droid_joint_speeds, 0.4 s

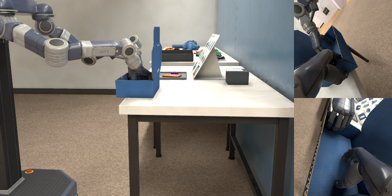R joints 15 70 -72 48 86 -60 -41, 636 -28 800, 0 0 -100, 43 90 0, 71, tips 15 4 124, 21 90 125, 4 90 125, -13 91 121, -28 91 108. L joints 29 58 -48 59 78 -85 -80, 589 147 812, 15 -6 -99, 1 100 -5, 8, tips 17 -35 123, 28 -57 125, 3 -58 125, -13 -60 120, -27 -59 110. Torso joints 489. Base. Camera 853 -1531 1090, -12 97 -21, 99 12 -1

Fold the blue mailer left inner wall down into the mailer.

[0.11, 0.27, 0.01, 0.39, -0.04, -0.15, 0.61, 0.18, 0.000, -0.012, -0.001, 0.000, 0.011, 0.000, 0.000, 0.010, 0.002, 0.000, 0.010, 0.000, 0.000, 0.008, -0.005, 0.00, 0.00, 0.00, 0.01, 0.00, 0.00, 0.00, 0.88, -0.002, 0.003, 0.000, 0.000, -0.003, 0.000, 0.000, -0.007, 0.001, 0.000, 0.003, 0.000, 0.000, -0.008, 0.000, 0.001, 0.000, 0.000, 0.000]
